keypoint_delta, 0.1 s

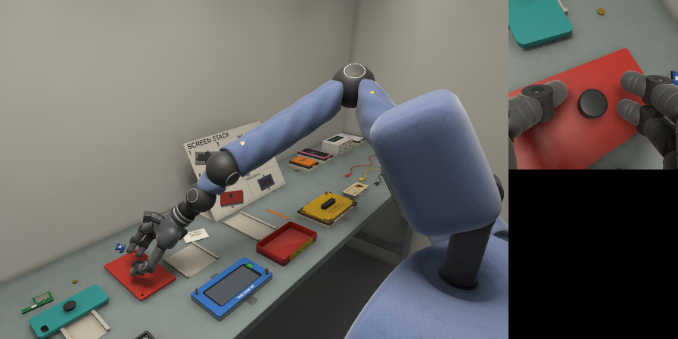R -325 577 742, -71 70 -4, -26 -21 94, 50, tips 0 -37 177, 15 36 178, -15 36 178. Base. Camera 632, 0 39 92, 100 1 0

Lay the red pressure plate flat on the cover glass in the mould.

R500510500499500504501502496t500500500i500501500m500501500 B500500500
